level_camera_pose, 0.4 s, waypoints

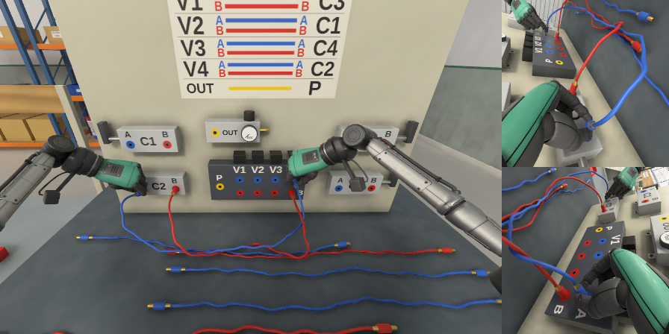R 133 330 531, -1 84 54, -100 -1 0, 2, tips 15 35 124, 16 58 126, 7 45 62, -10 43 55, -22 42 50. L -337 365 533, 2 84 54, -100 0 5, 0, tips 9 -36 124, 17 -57 126, 7 -45 63, -10 -44 55, -22 -42 51. Base. Head 0 22. Camera 501, 0 46 89, 100 0 0
R533582383499584554400499500002t500500500i500500500m500500500r500500500l500500500 L416591383502584554400500505000t500500500i500500500m500500500r500500500l500500500 B500500500 E500500

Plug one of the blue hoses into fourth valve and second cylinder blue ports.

R533583383499585553400499500000t503520493i503481493r500501500 L415591384502584555400500504000t515464481i506534481m500500499
